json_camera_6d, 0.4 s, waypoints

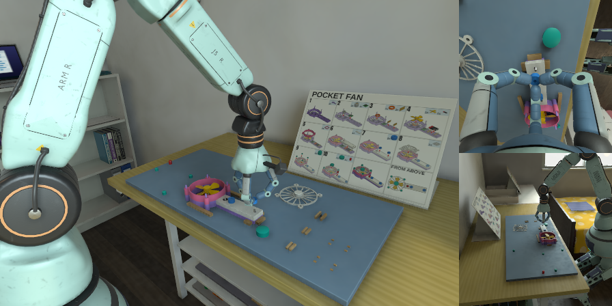R 59 118 701, 6 92 38, -98 13 -15, 13, tips 0 -16 132, 13 7 132, -11 7 133. Base. Camera 441, -6 -93 -37
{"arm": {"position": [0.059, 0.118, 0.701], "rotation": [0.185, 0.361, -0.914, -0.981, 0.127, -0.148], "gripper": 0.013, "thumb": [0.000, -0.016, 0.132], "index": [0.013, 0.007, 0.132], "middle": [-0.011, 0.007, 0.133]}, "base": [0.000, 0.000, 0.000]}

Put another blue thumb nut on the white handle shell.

{"arm": {"position": [0.062, 0.130, 0.702], "rotation": [0.208, 0.347, -0.915, -0.976, 0.137, -0.170], "gripper": 0.000, "thumb": [0.000, -0.012, 0.130], "index": [0.008, 0.003, 0.128], "middle": [-0.007, 0.003, 0.130]}, "base": [0.000, 0.000, 0.000]}
